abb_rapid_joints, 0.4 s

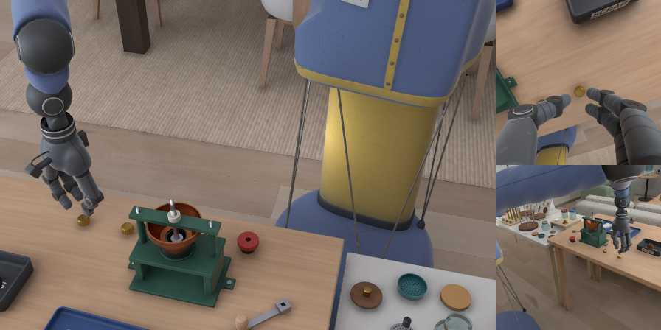R joints 118 56 -129 108 -70 9 -117, 707 -438 67, 0 0 -100, -24 -97 0, 26, tips 0 -25 176, 15 23 178, -15 24 178. Torso joints 583. Camera 1332 227 925, -68 -31 -67, -41 91 0
MoveAbsJ [117.6,56.0,-129.4,108.1,-70.2,9.2,-117.3], vmax, fine, tool0;
g_MoveTo 25.6;
Set_thumb [0.0,-24.6,176.4];
Set_index [15.2,23.4,177.9];
Set_middle [-15.2,23.5,177.7];
Set_torso [583.0];

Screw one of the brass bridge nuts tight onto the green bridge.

MoveAbsJ [115.7,55.8,-129.4,107.7,-68.9,7.9,-117.4], vmax, fine, tool0;
g_MoveTo 25.4;
Set_index [15.2,22.9,178.2];
Set_middle [-15.2,23.7,177.7];
